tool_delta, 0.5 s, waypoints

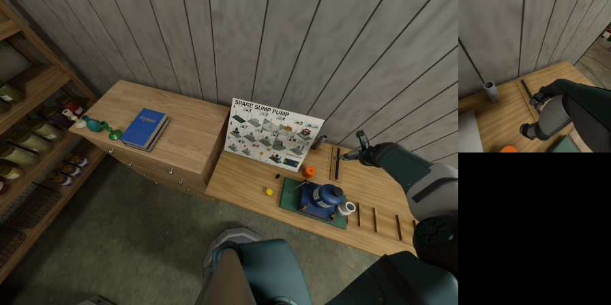R 511 624 306, -36 89 28, 93 31 21, 42, tips 15 18 124, 24 75 125, 6 75 125. Base. Head 83 62. Camera 1635, 0 88 47, 100 0 0

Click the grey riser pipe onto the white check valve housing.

R579512525487473438500t500501500i500500500m500499500
